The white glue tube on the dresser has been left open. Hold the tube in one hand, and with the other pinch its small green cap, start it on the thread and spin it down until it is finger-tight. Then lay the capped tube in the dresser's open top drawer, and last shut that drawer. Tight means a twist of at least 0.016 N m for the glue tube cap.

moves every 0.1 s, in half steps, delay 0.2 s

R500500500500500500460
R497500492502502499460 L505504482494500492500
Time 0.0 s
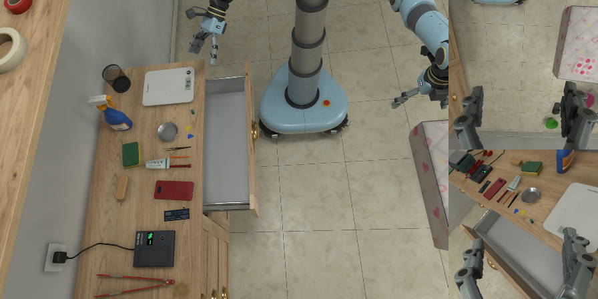C566 R441717423455564437439530573104e437667532 L603717362500600499600500501104e603687438

R489500481503504498460 L513510452486500480500
R484502470503506498465 L520514425477504467500
R479502463505506497500 L529512409471508459500
R478502462507508495500 L532504404468514451500
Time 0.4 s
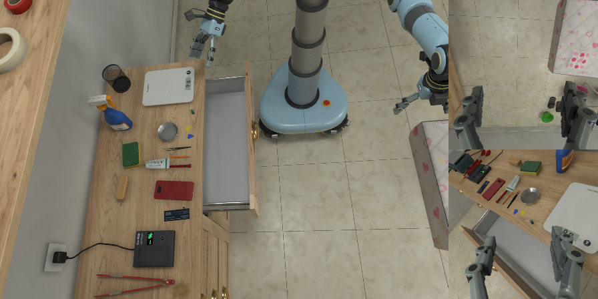C566 R439717420455565439441529575064e435669528 L606719354511599491599489501104e599685435

R477502460508508497500 L535494400466520448500
R475504454508510497500 L531484398465526447500
R473504451507510495500 L526476401463530448500
R472502446508512494500 L516470405464534449500
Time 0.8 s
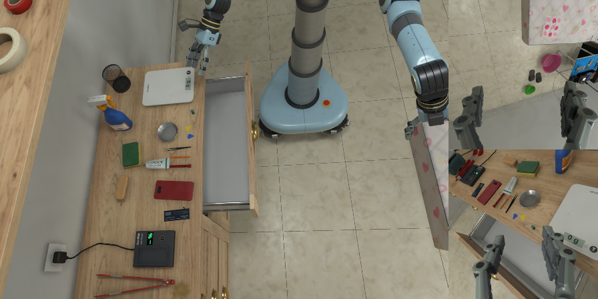C566 R434718411453569445446527580057e431674516 L612719334540586468590456495104e593682431

R469502446508512494500 L509466408465538451500
R470504443508512494500 L499464412468542454500
R470504443509512496500 L492466415467546457500
R470502443509512496500 L482468422466550463500
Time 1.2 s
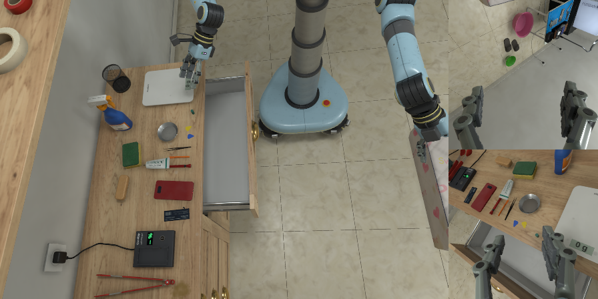C566 R428719400452574453454524586057e430679502 L614713315553559439567427489104e590680430

R470502443508512494500 L475470427467552467500
R470504443508512494500 L469472439469556470500
R470504443508512494500 L465474447469558473500
R470502443509510496500 L462474460471560479500
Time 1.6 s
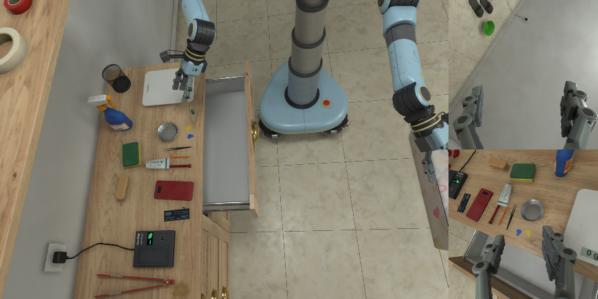C566 R421720387451579464464519591057e433684487 L609706299534528410540409487104e593681429

R470502443509510496500 L459472470473562482500
R468502444507512495500 L457464484474564487500
R468502444507512495500 L452460495476566490500
R470504443508512494500 L447450505479566491500
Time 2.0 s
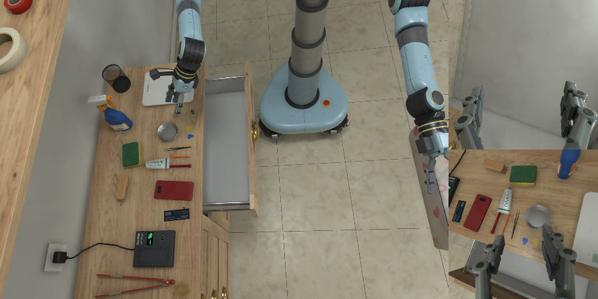C566 R414721375451583472472515595057e437686471 L600699293496507400524403492104e601681429

R470504443509512496500 L444444515482566488500
R471502445508512497500 L440432523482568488500
R470502448508512497500 L435426529485568486500
R471502449507512495500 L427420535486566483500
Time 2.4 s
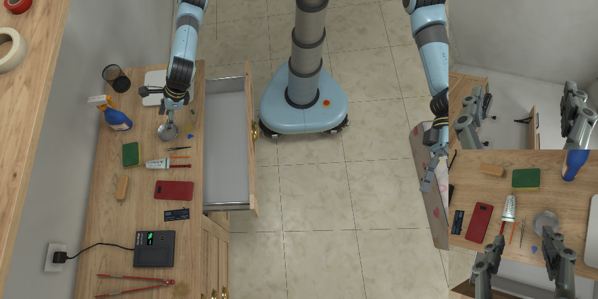C566 R409722365452586481479510597057e441684454 L591690296458498409515401495104e610679427

R471502452507510495500 L422420538487566478500
R473502455505508497500 L418418540488564472500
R477502460506508498500 L418418540490562468500
R479502463506508498500 L420424542492556464500
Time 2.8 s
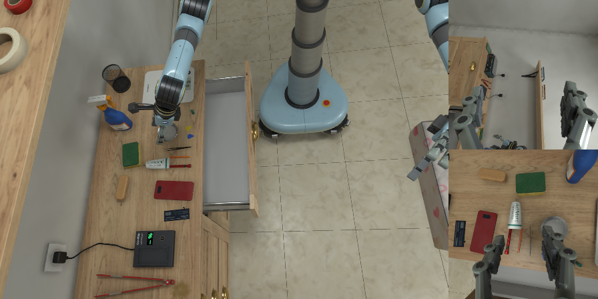C566 R403723355455588489487505599057e444678439 L575674303423500436498400502104e612671419

R481500467503508498500 L424426539492550461500
R484502470503506498500 L434432534492544461500
R484502474502504499500 L445440529492536464500
R487500478502504499500 L456452524494528470500
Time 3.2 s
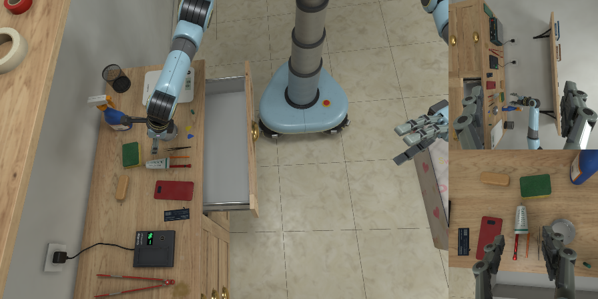C566 R400724347456590495492502600057e447669427 L560660310409519465475404512104e608659410

R488498484503504500500 L465462517494520475500
R495498489 L479474512497514482500
L492488506
R500498500 L500496503
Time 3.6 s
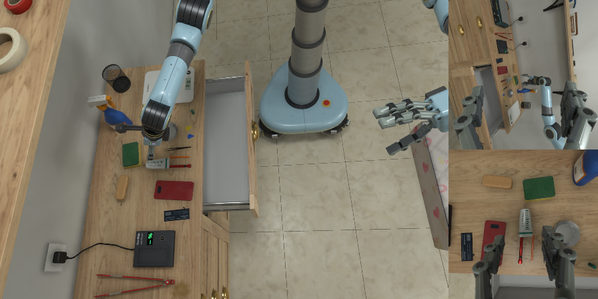C566 R397724344456590498494499600057e448662419 L553652313409535477460411521104e604650405

hold
hold
hold
hold
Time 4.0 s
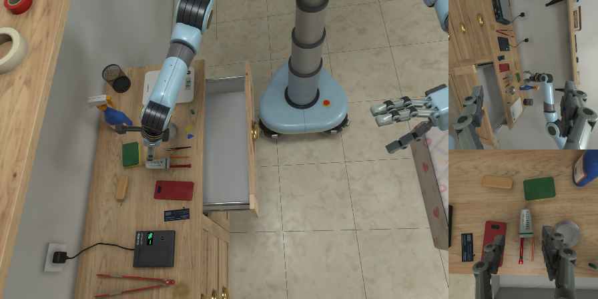C566 R397724343456590498494500600057e448662419 L552652314409536478460411521104e604649404

R500504500 L501502502
R500514500e499512498 L501514502e500516500
R500528500e499530498 L500530500e500534500
R501546502e500546500 L500546500e500548500
R500554500e500546497 L500554500e500550500
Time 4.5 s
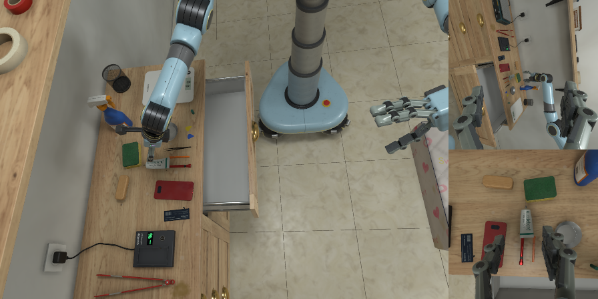C566 R397728343456590498494500600057e448665419 L553656314409536478460411521104e604652404

R501554502e500544497 L500552500e500550500
R501546502e500544500 L501546502e500548500
R501542502e498544501 L501542502e500546500
R501540502e498544501 L500542503e500546500
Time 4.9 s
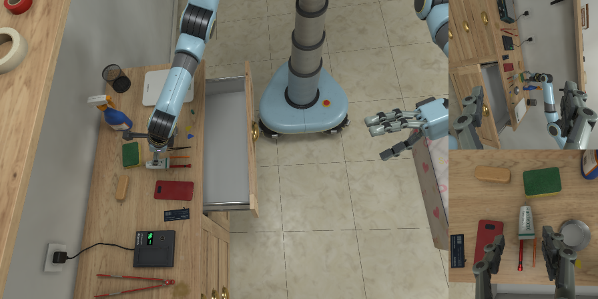C566 R397738343456590498494500600057e448674419 L553665313409536478460411521104e604662404

R498538501e498544501 L500538500e500544500
R498540501e497544500 L500540500e499546498
R500540500e497546500 L501540502e500546500
R501540502e498546501 L500542503e500548500
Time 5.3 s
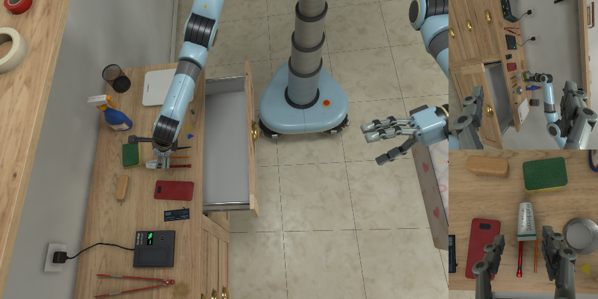C566 R397746343456590498494500600057e448683419 L553674313409536478460411521104e604671404

R501540502e498544501 L501538502e500546500
R498532501e497544502 L500532500e499544498
R500520500e497540502 L500520500e500536497
hold
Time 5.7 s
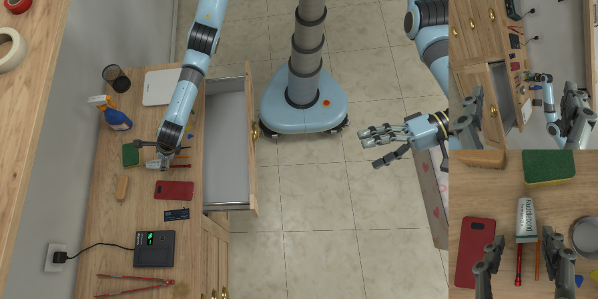C566 R397754344456590498494500600057e448692419 L553682314409536478460411521104e604680404

hold
L500496503
hold
R500500500
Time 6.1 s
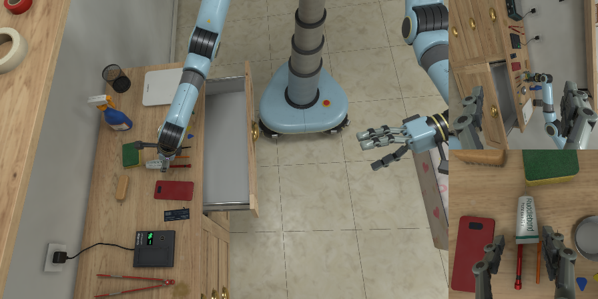C566 R397755343456590498494500600057e448695420 L552683314409536478460411521104e604682404

hold
R498502501
R496506505
R493508505
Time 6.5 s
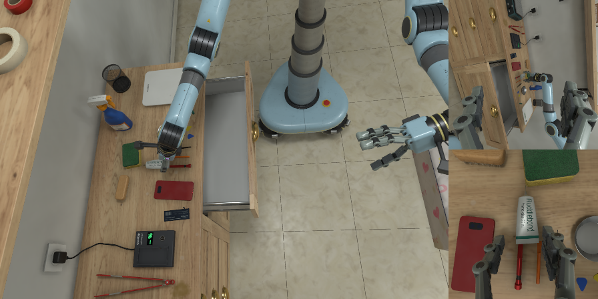C566 R397755343456590498494500600057e448695420 L552683314409536478460411521104e604682404

R493508505499500498500
R493508505
R493508505
R493508505
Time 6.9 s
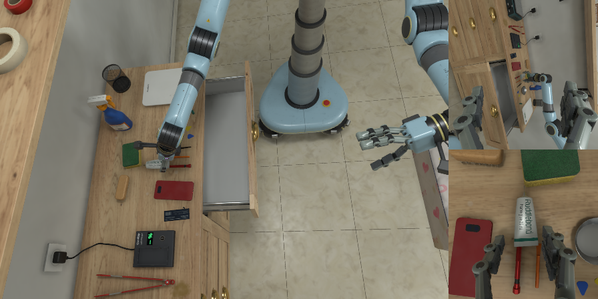C566 R396757344457590497494500600057e447695420 L552683314409536478460411521104e604682404

R495508503
R495508503
R497508502
R496508501
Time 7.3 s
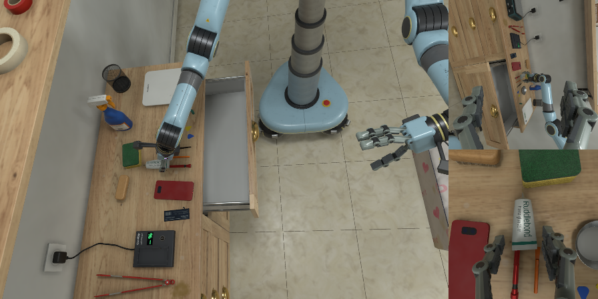C566 R395759345457590497494500600057e447695420 L552683314409536478460411521104e604682404

R496508501
R496508501
R496510501
R496510501
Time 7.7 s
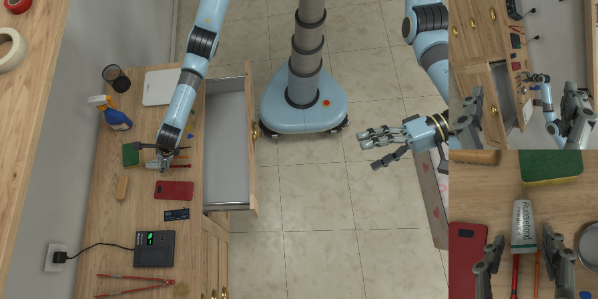C566 R394761345457590497494500600057e447694419 L552683314409536478460411521104e604682404

R496510501
R496508501
R496508501
R497508500
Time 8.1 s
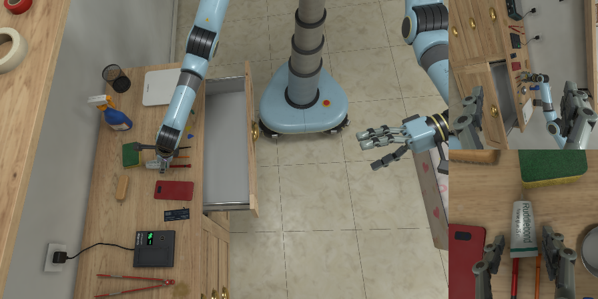C566 R393763345457590497494500600057e447692418 L552683314409536478460411521104e604682404

R501498502
R500498500
hold
R498500501
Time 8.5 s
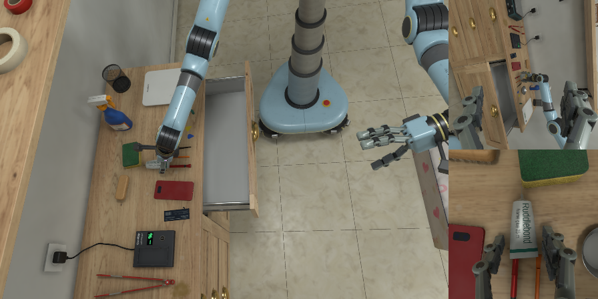C566 R393763345457590497494500600057e447692418 L552683314409536478460411521104e604682404

hold
hold
R500498500500500500480
hold
hold
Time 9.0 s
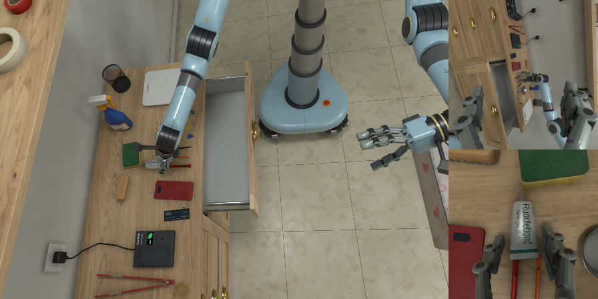C566 R393763345457590497494500600057e447692418 L552683314409536478460411521104e604682404

hold
hold
hold
hold
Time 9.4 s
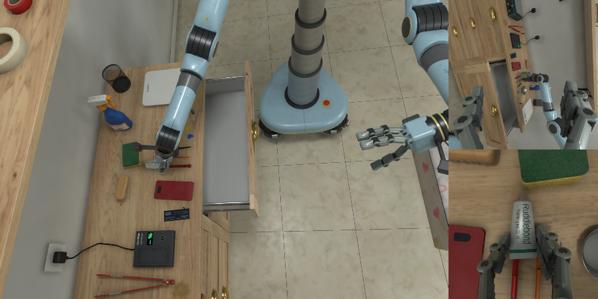C566 R393763345457590497494500600039e447692417 L552683314409536478460411521104e604682404

R501500502500500500497
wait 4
R507472500 L495498503500502497460
R519442499499498498500 L491496504501502494460
R541420496496492498500 L487494506501502494460
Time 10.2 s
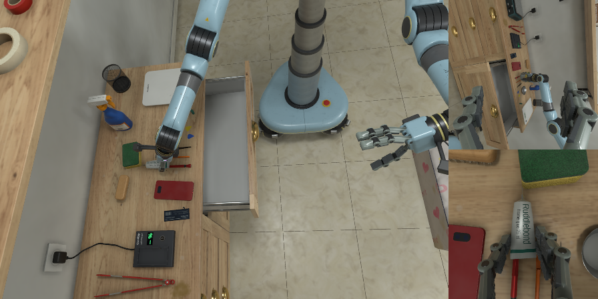C566 R393762345457590498494500600039e447693418 L552683314409536479460411521104e604682404

R565420496492484496500 L489494508501504494460
R586428491491476494500 L487496506501504492460
R598436490487470492500 L487496506501504492463
R606444487486466490500 L483496507501504492500
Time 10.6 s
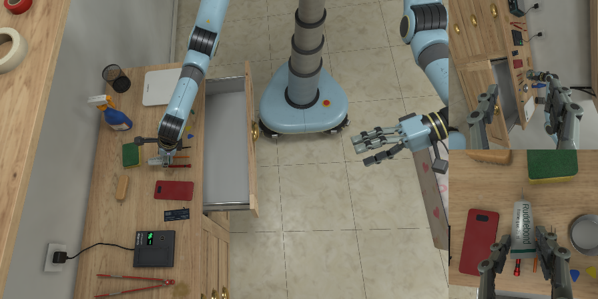C566 R407745343461591487482506598039e446702426 L549682315411541481455413521051e602680403

R607446488486464490500 L484494509501504492500
R608444487486464490500 L483492507500504490500
R608444487486464490500 L483494507500504490500
R608444487486464490500 L481496508502506489500
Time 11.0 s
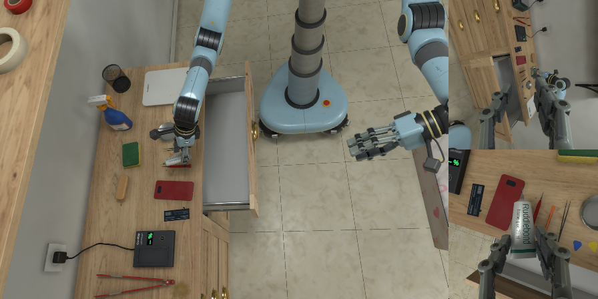C566 R426735341470591471462516591039e450708432 L546681316413546484451415522036e599678402

R608446487486464490500 L480494509502506489500
R608444487486464490500 L481492508500506490500
R610444489485464489500 L483496510500504490500
R610442489485464489500 L483494507500504490500
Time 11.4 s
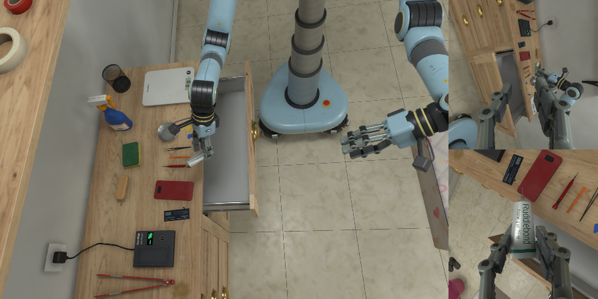C566 R448724338484589457443527577039e457712432 L542680318416553488446419523036e595674401

R610444489485464489500 L483494507503504490500
R608442487484464492500 L483494507503504490500
R610442489484464492500 L486496508501504492500
R611442490484464492500 L486494508500504493500
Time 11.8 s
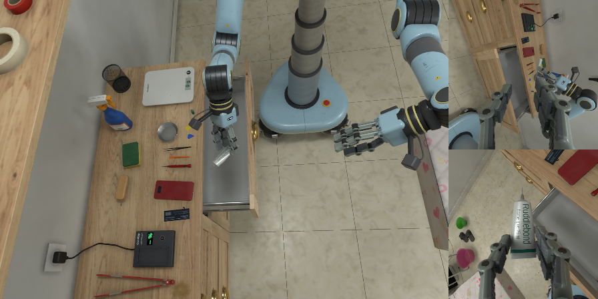C566 R469714336502584446428539558039e466713430 L539680319419558491441423523036e592671400

R611444490485464489500 L487496506500504493500
R608444490485466489500 L487496506500504493500
R608444490486466490500 L489496505501504494500
R606444491484466492500 L489496505501502494500
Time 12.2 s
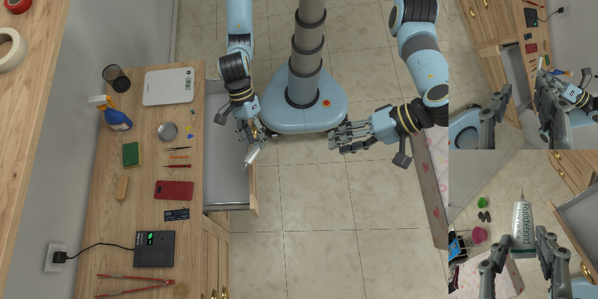C566 R494701333524576440419550531039e478712426 L536679320423563494438426525036e590668399

R603446493486466490500 L492496506501502494500
R591452494487470492500 L492496506501502494500
R579458494490474492500 L492496503501502494500
R563466495491478494500 L492498503
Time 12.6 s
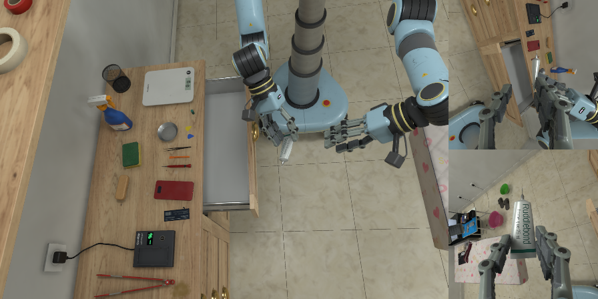C566 R512692332539570440418556511039e490708422 L534678321425566495436428525036e588666399

R547474497492484496500 L493496505500502497500
R526484499495492496500
hold
R500498503 L500500500
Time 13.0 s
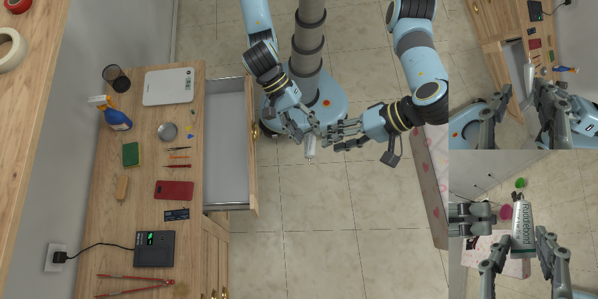C566 R522686331548566442419558498039e495705420 L533678321426567496434429526036e587664399

hold
hold
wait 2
L500496503
hold
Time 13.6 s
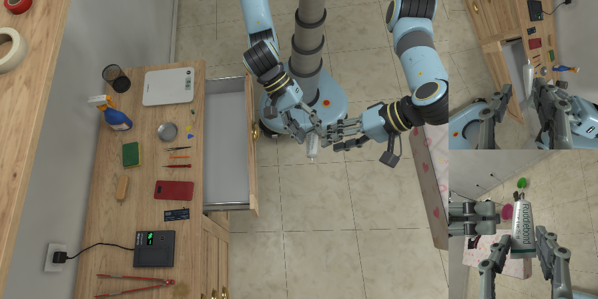C566 R522686331549565442419559498039e495705420 L533678321426567496434429526036e587664399

hold
L501500502
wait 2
L481506501496504498500
L462512502495506496500
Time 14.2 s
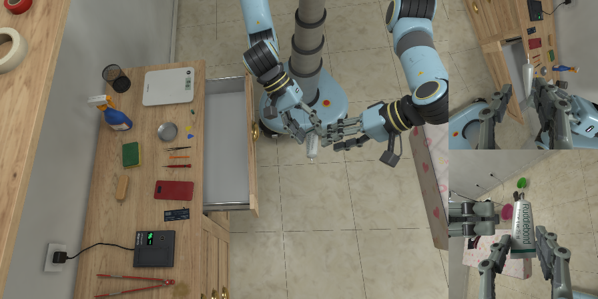C566 R522686331549565442419559498039e495705420 L533678321426567496434429526036e587664399

L452520502
L458524500498502497500
L468526500
R501500502500498500500 L478522501
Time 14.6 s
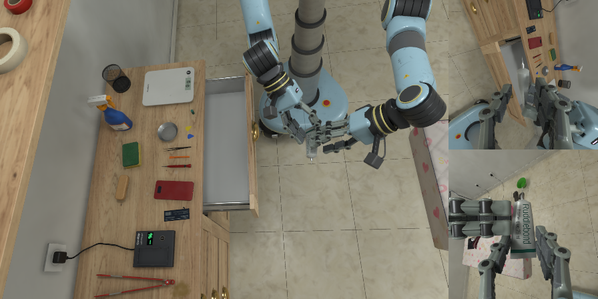C566 R522686331549565442419559498039e495705420 L524683321428569497433432530036e583661399

L487512499498500501500
L496504501
hold
R501498502
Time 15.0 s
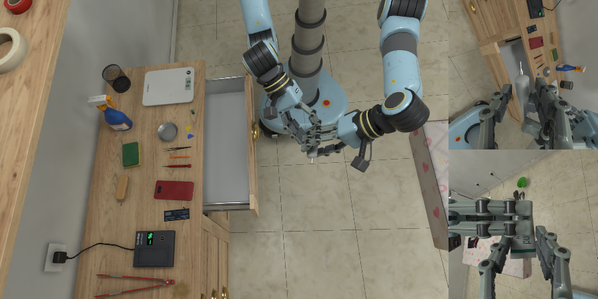C566 R522687331549565442419559498039e495705420 L522685321428569497434432530036e581661399

hold
L500498500500500500478
hold
hold
hold
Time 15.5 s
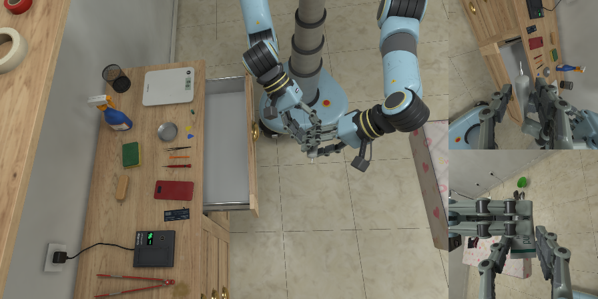C566 R522687331549565442419559498039e495705420 L522685321427569497434432530031e581661399

hold
hold
L500500503500500500496
hold
hold
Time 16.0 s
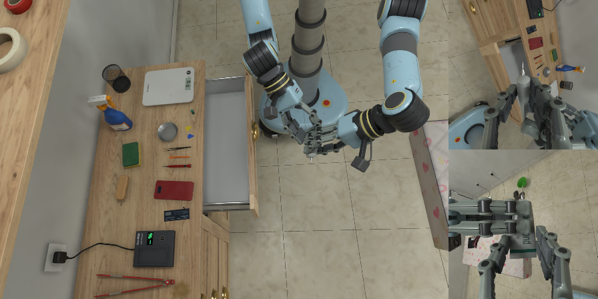C566 R522687331549565442419559498040e495705420 L522685321427569497434431530017e581661399

hold
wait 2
R500498500500500500513
hold
hold
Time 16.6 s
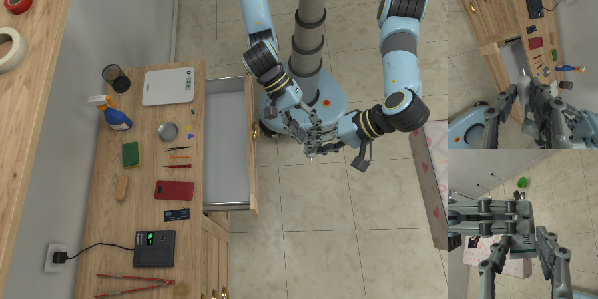C566 R522686331549565442419559498043e495705420 L522685321427569497434431530017e581661399

L500498500
hold
hold
R492488510
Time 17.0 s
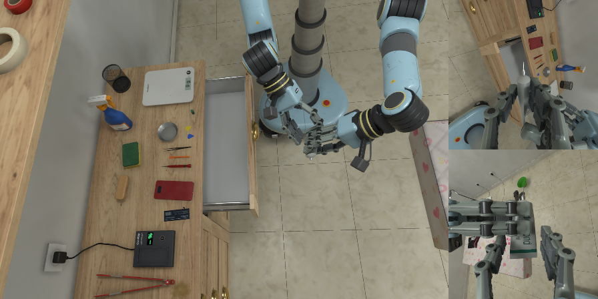C566 R522686331549565442419559498053e495705420 L522685321427569497434431530017e581661399

R480470527
R458464544501502502500
R440476557505504504500
R426504562512504506500
